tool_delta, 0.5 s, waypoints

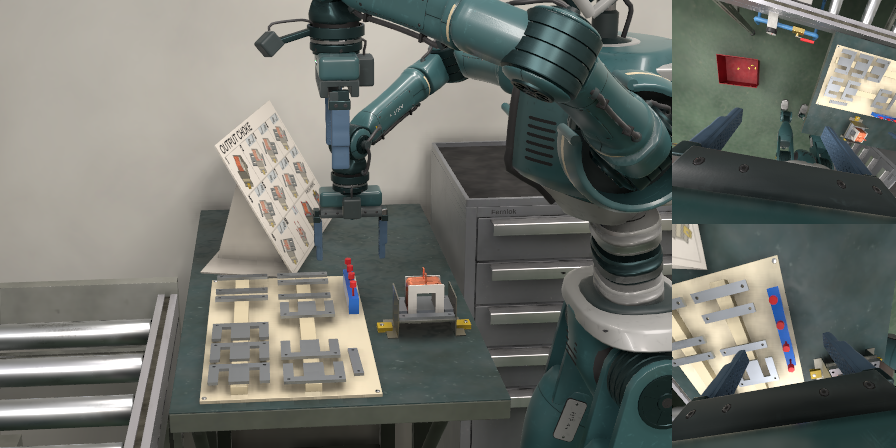R 19 694 1937, 0 100 0, 100 0 7, 104. L -3 346 1354, 0 100 0, -7 0 100, 110. Base. Camera 788, 0 31 95, 100 1 0

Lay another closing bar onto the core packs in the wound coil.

R540415530501508499500 L500500500500500500500 B499500500
